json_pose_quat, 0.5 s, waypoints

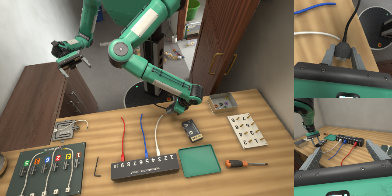R 539 -57 299, 31 94 -11, 95 -31 5, 110. L 412 404 84, 6 -50 -87, -99 -11 -1, 39. Camera 850 552 830, -49 -33 -81, -48 87 -6
{"right": {"position": [0.539, -0.057, 0.299], "rotation": [0.378, -0.591, -0.451, -0.552], "gripper": 0.110}, "left": {"position": [0.412, 0.404, 0.084], "rotation": [0.171, 0.718, -0.646, 0.195], "gripper": 0.039}}

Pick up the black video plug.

{"right": {"position": [0.539, -0.057, 0.300]}, "left": {"position": [0.459, 0.316, 0.053], "rotation": [0.192, 0.653, -0.710, 0.179], "gripper": 0.029}}
